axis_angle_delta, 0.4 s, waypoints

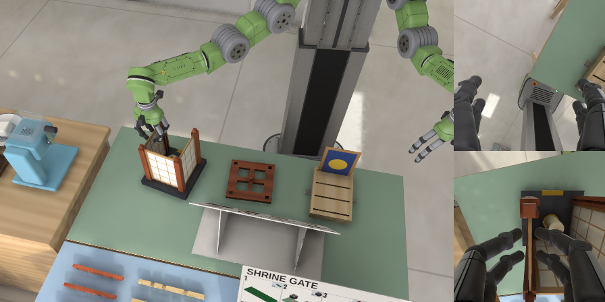R 417 -636 969, 0 0 -100, 28 96 0, 16, tips 18 -16 146, 18 16 146, -18 16 147, -18 -16 147. L 427 289 1011, 0 0 -100, 32 -95 0, 126, tips 18 74 147, 18 -74 147, -18 -74 147, -18 74 147. Base. Camera 1245 -310 2031, -59 -5 -80, -9 100 0

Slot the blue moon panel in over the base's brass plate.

right position: 0.0 0.7 4.2; rotation: 0.01 0.01 1.00 7.5; gripper: 1.6; thumb: 0.0 0.0 0.0; index: 0.0 0.1 0.0; middle: 0.0 0.0 0.0; ring: 0.0 0.0 0.0
left position: 0.0 0.0 0.0
base: 0.0 0.0 0.0
